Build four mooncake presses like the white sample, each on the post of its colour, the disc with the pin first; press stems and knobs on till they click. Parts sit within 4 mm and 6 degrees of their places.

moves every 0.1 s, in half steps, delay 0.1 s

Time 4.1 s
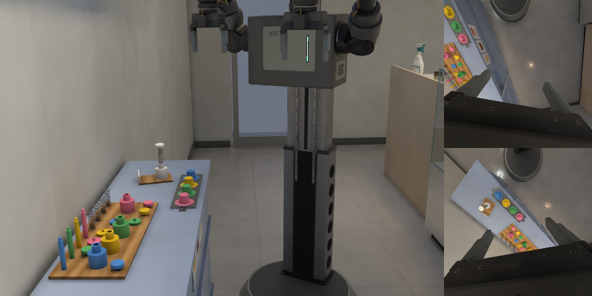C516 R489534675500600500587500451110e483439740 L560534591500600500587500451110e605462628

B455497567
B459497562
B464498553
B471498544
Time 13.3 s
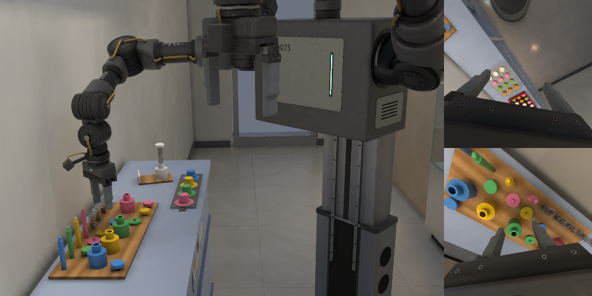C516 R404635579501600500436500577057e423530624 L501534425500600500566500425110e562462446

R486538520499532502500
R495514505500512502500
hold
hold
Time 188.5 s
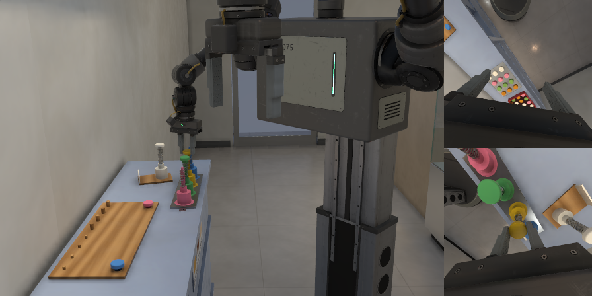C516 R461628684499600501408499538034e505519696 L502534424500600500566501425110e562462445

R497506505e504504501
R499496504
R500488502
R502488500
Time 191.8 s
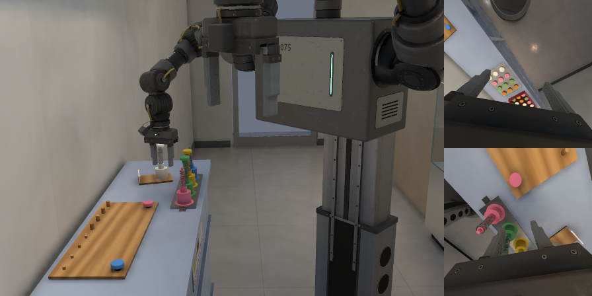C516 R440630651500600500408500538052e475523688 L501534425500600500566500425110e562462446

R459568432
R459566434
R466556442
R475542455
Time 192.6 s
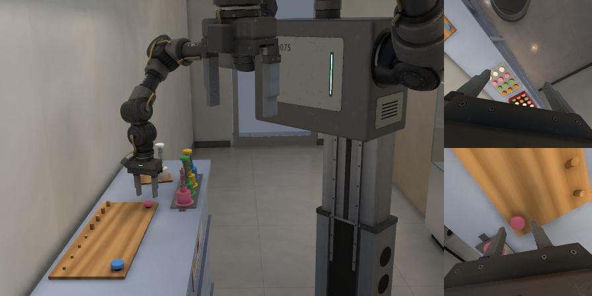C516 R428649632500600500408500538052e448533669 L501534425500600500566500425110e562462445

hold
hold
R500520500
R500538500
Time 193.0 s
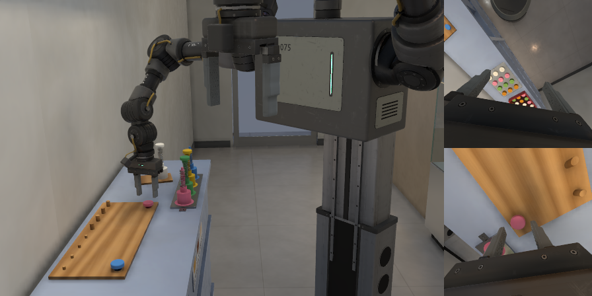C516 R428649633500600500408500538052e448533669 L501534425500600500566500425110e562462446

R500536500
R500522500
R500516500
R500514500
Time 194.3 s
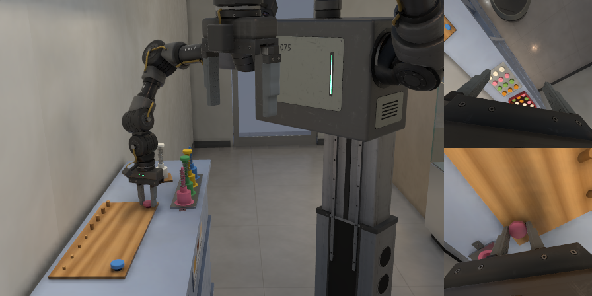C516 R428658633500600500408500538034e444536664 L501534425500600500566500425110e562462445

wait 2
R500480500
R504460501
R522442507
R542436513
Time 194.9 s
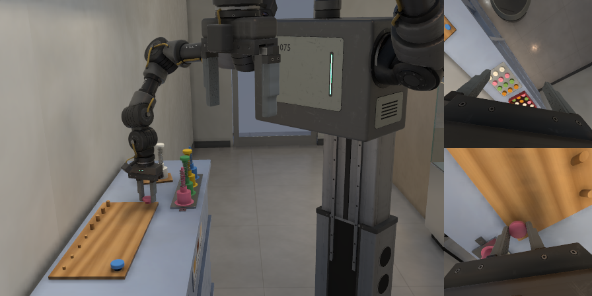C516 R429652633500600500408500538034e446535667 L501534425500600500566500425110e562462445

R554428518
R558426519
R558424521
R560424521
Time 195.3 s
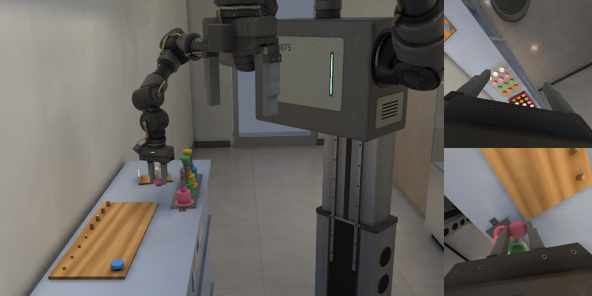C516 R440637636500600500408500538034e458528678 L501534425500600500566500425110e562462446

R562430520
R564440520e570476537
R562462520e560482529
R556486519e548488521
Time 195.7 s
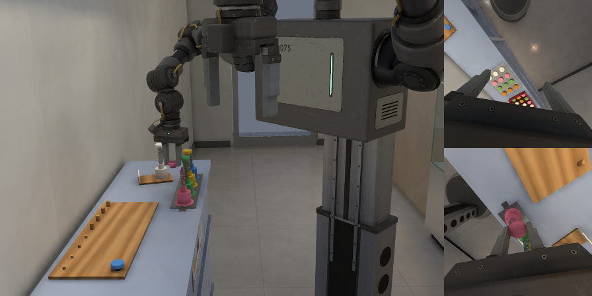C516 R453624641499600500407500538034e473522687 L501534425500600500566500425110e562463446

R534504512
R512512505
R500510500
hold
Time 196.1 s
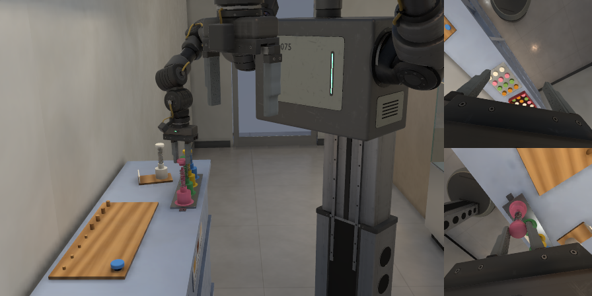C516 R459624643500600500408500538034e479521690 L501534425500600500566500425110e562462445

hold
hold
hold
hold
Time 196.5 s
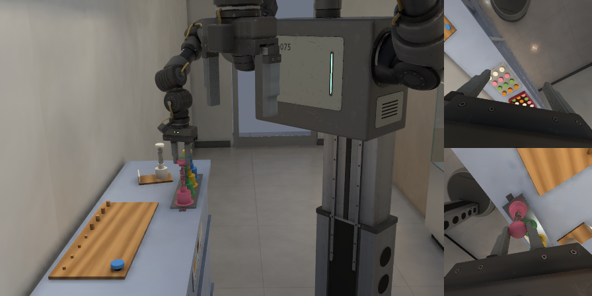C516 R459624643500600500408500538034e479521689 L501534425500600500566500425110e562462445

R500504500
R500508500
R500510500
R500512500
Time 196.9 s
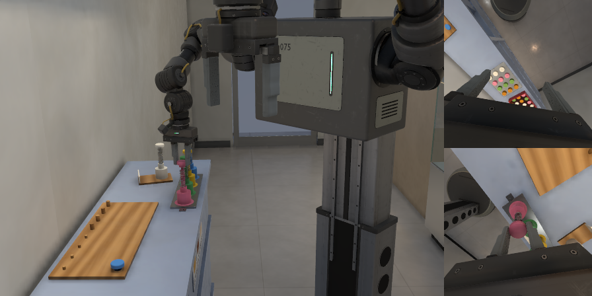C516 R459626643500600500408500538034e478521689 L501534425500600500566500425110e562462445

hold
hold
hold
R500506500
R500514500
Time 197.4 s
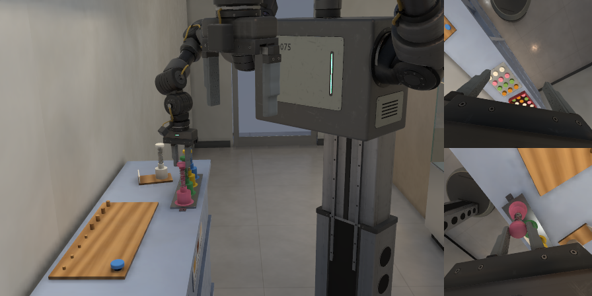C516 R459627643500600500408500538034e478521689 L501534425500600500566500425110e562462445

R500524500
R502532500
R500532502
R499530504
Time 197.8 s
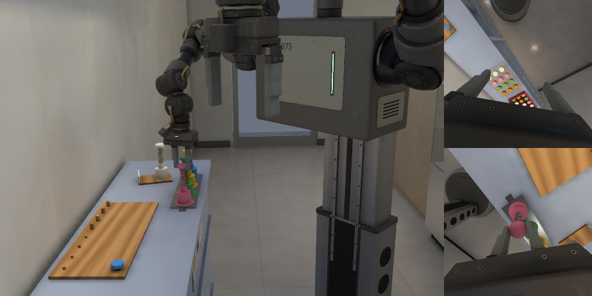C516 R459628642499600500408499538034e476522688 L502534425500600500566500425110e562462445

R497518505
R497506505
R499496504
R500488502
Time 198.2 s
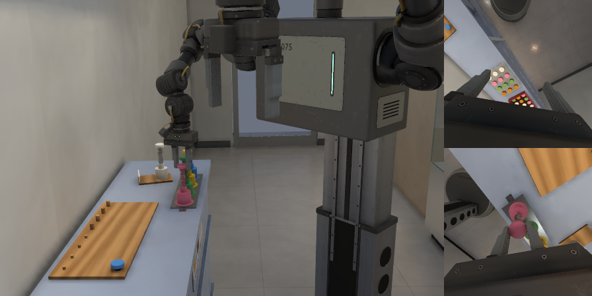C516 R459628643500600500407500538034e477522689 L501534425500600500566500425110e562462445

R502486500
hold
hold
hold
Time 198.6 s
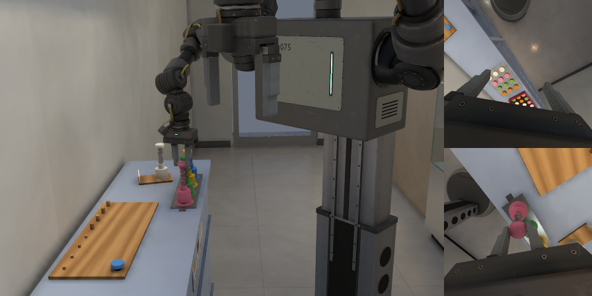C516 R459626643500600500408500538034e478521689 L501534425500600500566500425110e562462445

hold
hold
hold
hold
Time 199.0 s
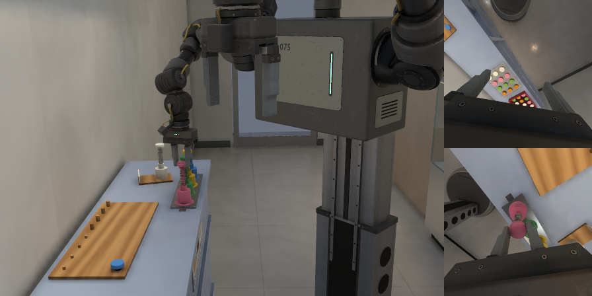C516 R458627643500600500408500538034e477521689 L501534425500600500566500425110e562462445

R500504500e502506501
R500512500500500500518e502510501
Re496508499
hold
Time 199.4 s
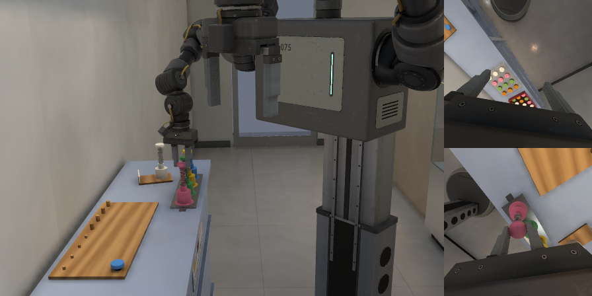C516 R459628643500600500408500538034e478522689 L501534425500600500566500425110e562463446

hold
hold
hold
hold
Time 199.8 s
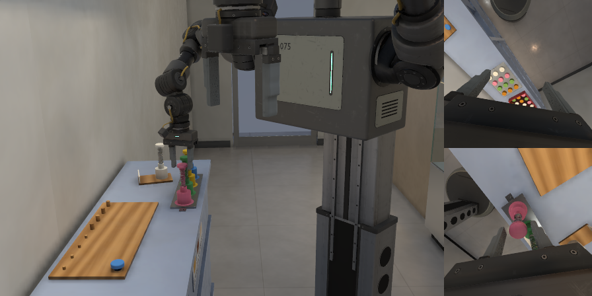C516 R459628643500600500408500538052e477522689 L501534425500600500566500425110e562462445

hold
R500478500
R498456492
R487456454
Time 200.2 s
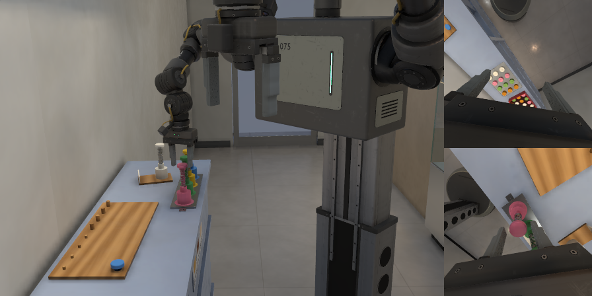C516 R458625643500600500407500538052e478522689 L501534425500600500566500425110e562462445

R473474412
R462502384
R455524373
R457536371
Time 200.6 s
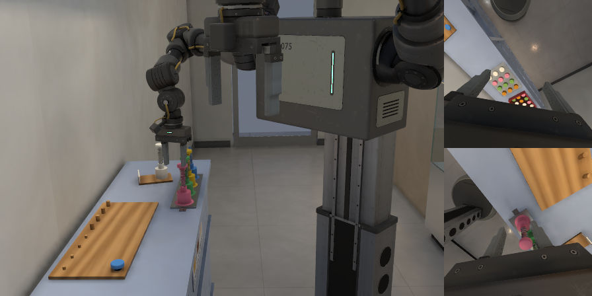C516 R453622625500600500408500538052e463524681 L501534425500600500566500425110e562462445

R459538372
R462536375
R463534373
R462534373e432540370
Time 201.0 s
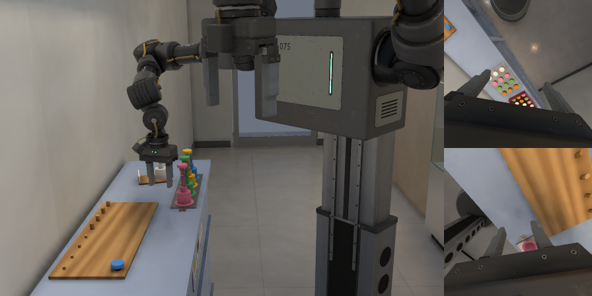C516 R444630598500600500408500538052e438535656 L501534425500600500566500425110e562462445

R459536372e444534369
R458536374e457528372
R459536372
R462536373
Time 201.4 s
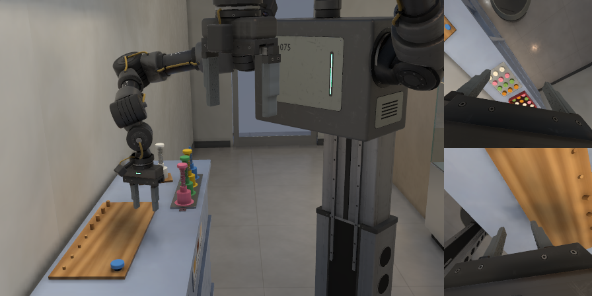C516 R435637572500600500408500538052e425543629 L501534425500600500566500425110e562462445

R462536373
R460534374
R460534378
R467530395
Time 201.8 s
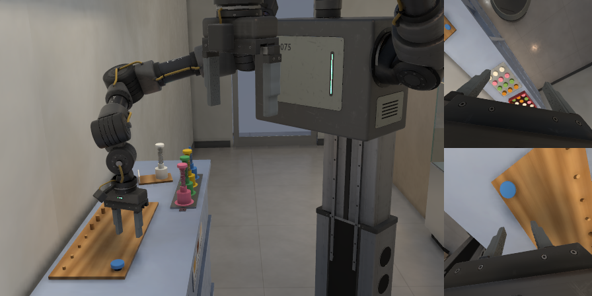C516 R427645546501600500408500538052e423549603 L501534425500600500566500425110e562462445

R472524418
R483514455
hold
hold
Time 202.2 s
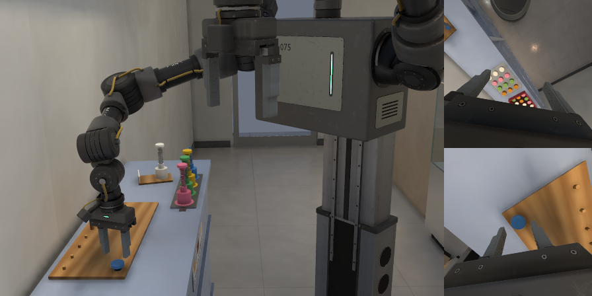C516 R423649531500600500408500538052e425553585 L501534425500600500566500425110e562462445

hold
hold
hold
hold
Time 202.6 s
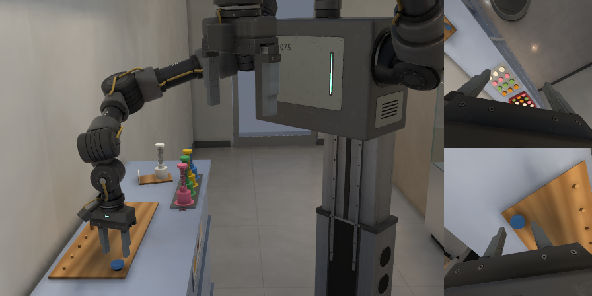C516 R423649531500600500408500538052e425553585 L501534425500600500566500425110e562462445

R502500500
hold
hold
hold
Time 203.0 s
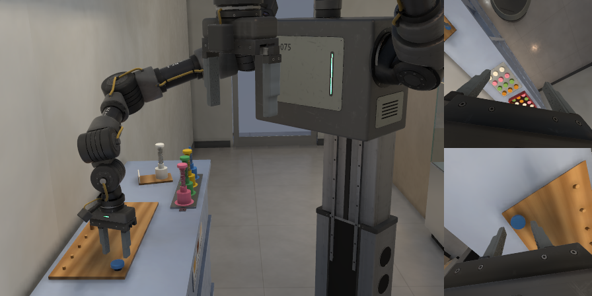C516 R423649531500600500408500538052e425553585 L501534425500600500566500425110e562462445

hold
R502520500
R502540500
R500538500
R498520500
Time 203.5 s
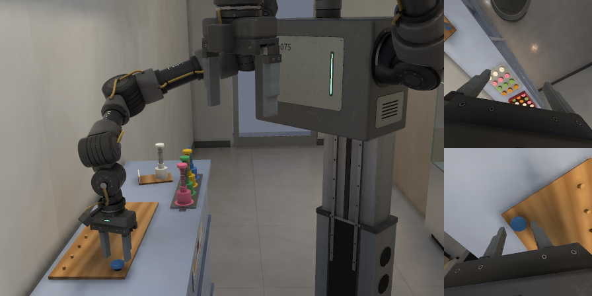C516 R423653531500600500408500538052e426555584 L501534425500600500566500425110e562462445

R500514500
R500516500
R500510500
hold
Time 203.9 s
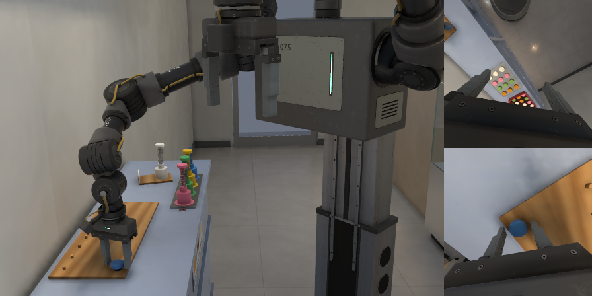C516 R423657531500600500408500538052e427558584 L501534425500600500566500425110e562462445

hold
R500500500500500500473
hold
hold
hold
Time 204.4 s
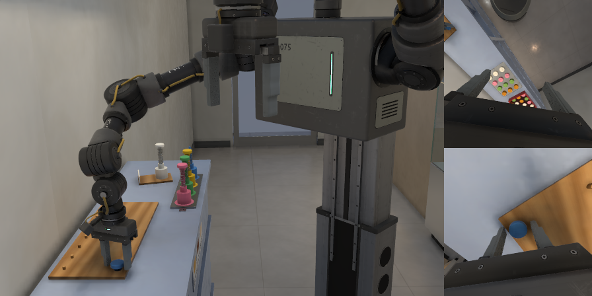C516 R423658531500600500408500538050e427558584 L501534425500600500566500425110e562462445

hold
hold
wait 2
R500480500
R502462508
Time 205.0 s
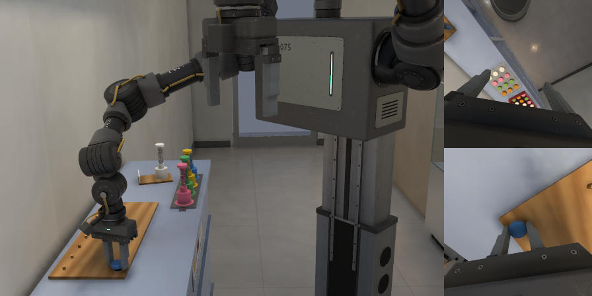C516 R423658531500600500408500538034e427558584 L501534425500600500566500425110e562462445

R511454547
R520458594500502500500e478466596
R528460625
R530462635
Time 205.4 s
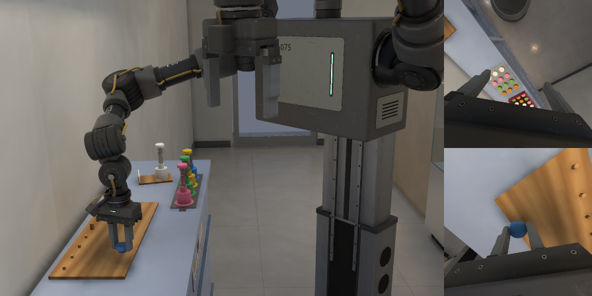C516 R425648543499600500408499539034e424552594 L501534425500600500566500425110e562462445

R531464639501502498500
R530462635
R530462635502502500500
R530462635500502500500
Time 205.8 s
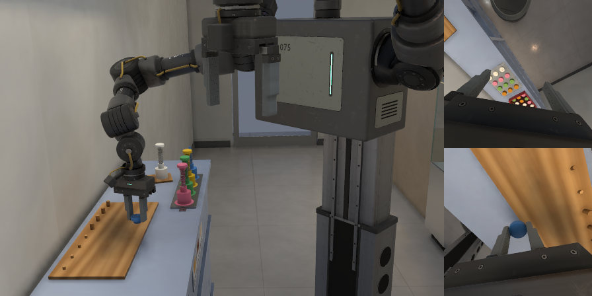C516 R432641571500600500408500540034e424546622 L501534425500600500566500425110e562462445

R531462637
R530462635500502498500
R530462635
R530464633502502500500
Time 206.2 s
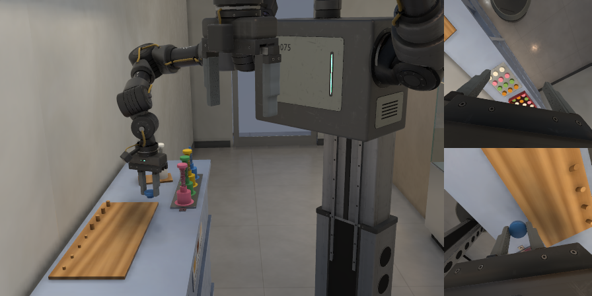C516 R438633599500600499409500541034e434538651 L501534425500600500566500425110e562462445

R530464633502502500500
R532462632
R531462630500502500500e627452601
R530464633500504500500e634454585
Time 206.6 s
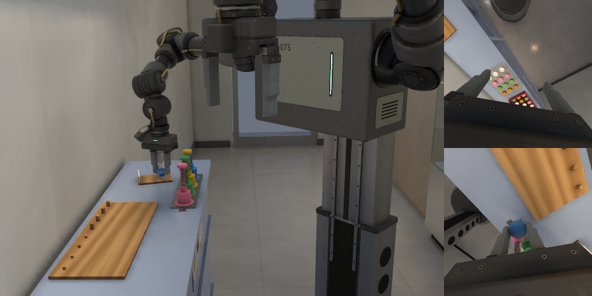C516 R444625627500600500409500542034e455527676 L501534425500600500566500425110e562462445

R530476635e631458567
R529488639e626460552
R529496637500502500500e616470538
R531498637e601474525
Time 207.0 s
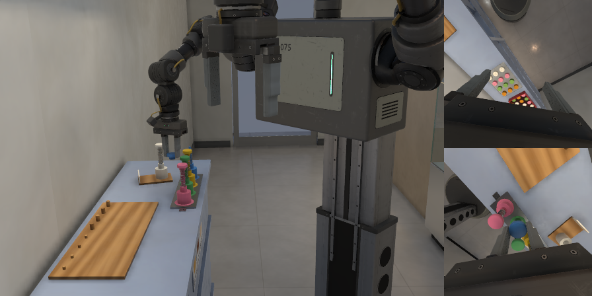C516 R450621655500600500410500543034e483518691 L501534425500600500566500425110e562462445

R531500639502502500500e589478518
R531500639502502501500e575482511
R529502639e559486506
R531504637e544492504
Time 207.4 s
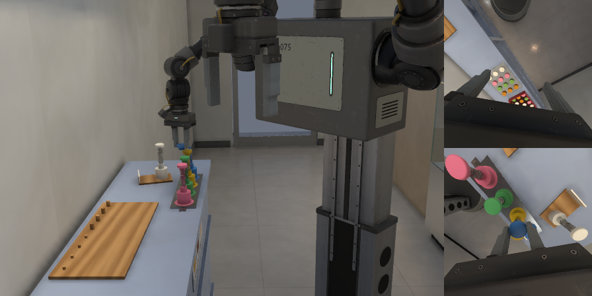C516 R457621684500600500411500545034e502513695 L501534425500600500566500425110e562462445

R525510613500502500500e523502503
R519514590e509510502
R510516549
R504514516
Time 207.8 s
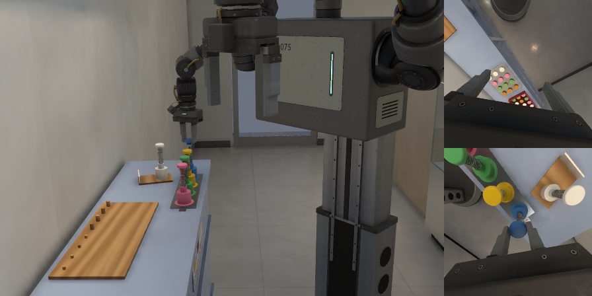C516 R461623706500600499411500546034e508513695 L501534425500600500566500425110e562462445

R500508498
hold
R500500498
hold
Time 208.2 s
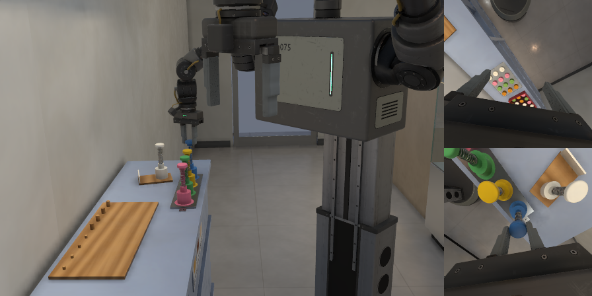C516 R461624706500600500411500546034e507514696 L501534425500600500566500425110e562462445

hold
R500504500
R500506500
R500510500
R500512500
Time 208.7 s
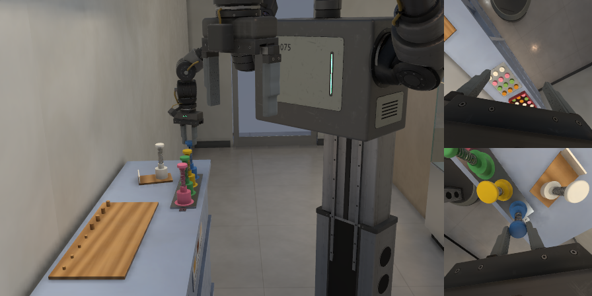C516 R461625707500600500411500546034e507515696 L501534425500600500566500425110e562462445

hold
hold
R502500500
hold
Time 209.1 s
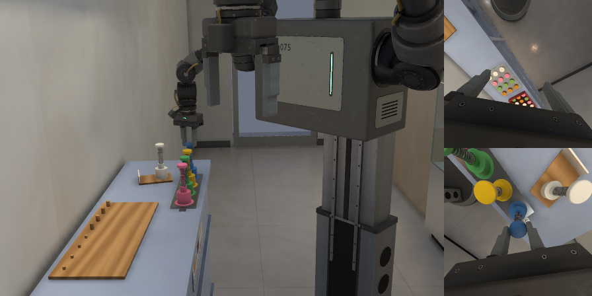C516 R461627707500600500411500546034e507516696 L501534425500600500566500425110e562462445

hold
R500506500
R500514500
R500524500
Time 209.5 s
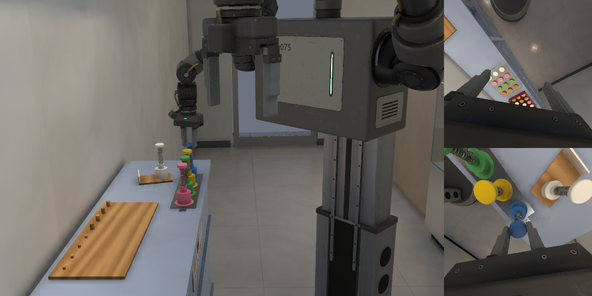C516 R461628707500600500411500546034e506516696 L501534425500600500566500425110e562462445

R500532500
R500534500
R500530502
R499520504
